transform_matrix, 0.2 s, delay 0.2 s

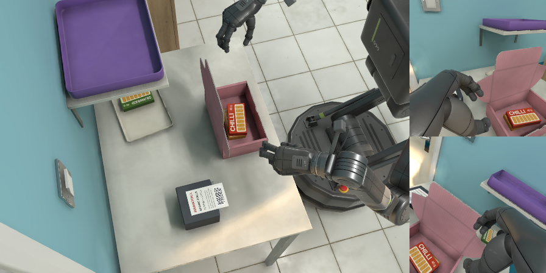R 542 -107 300, 16 25 -95, 95 21 22, 55, tips 15 12 124, 24 82 125, 6 81 125, -10 40 66, -21 39 60. L 519 206 232, 11 -67 -74, -97 8 -22, 39, tips 15 -19 125, 24 -73 126, 6 -73 125, -10 -40 66, -22 -39 60. Base. Camera 809 612 1249, -10 -43 -90, -97 25 -2
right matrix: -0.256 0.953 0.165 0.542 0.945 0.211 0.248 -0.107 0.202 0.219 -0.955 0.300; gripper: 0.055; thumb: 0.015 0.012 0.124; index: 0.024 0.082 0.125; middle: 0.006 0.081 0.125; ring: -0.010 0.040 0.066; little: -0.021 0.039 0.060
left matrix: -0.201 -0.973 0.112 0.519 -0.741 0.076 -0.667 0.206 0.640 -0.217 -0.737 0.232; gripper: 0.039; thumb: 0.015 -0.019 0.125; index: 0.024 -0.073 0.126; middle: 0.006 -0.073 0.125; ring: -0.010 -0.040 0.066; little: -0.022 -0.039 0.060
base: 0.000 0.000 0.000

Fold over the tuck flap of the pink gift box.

right matrix: -0.046 0.962 0.270 0.623 0.985 -0.002 0.173 -0.038 0.167 0.274 -0.947 0.319; gripper: 0.042; thumb: 0.015 0.016 0.123; index: 0.024 0.074 0.125; middle: 0.006 0.073 0.125; ring: -0.010 0.041 0.066
left matrix: -0.007 -0.965 0.263 0.622 -0.577 -0.211 -0.789 0.196 0.816 -0.157 -0.556 0.210; gripper: 0.036; thumb: 0.015 -0.022 0.124; index: 0.024 -0.072 0.126; middle: 0.006 -0.072 0.125; ring: -0.011 -0.040 0.066; little: -0.021 -0.039 0.060
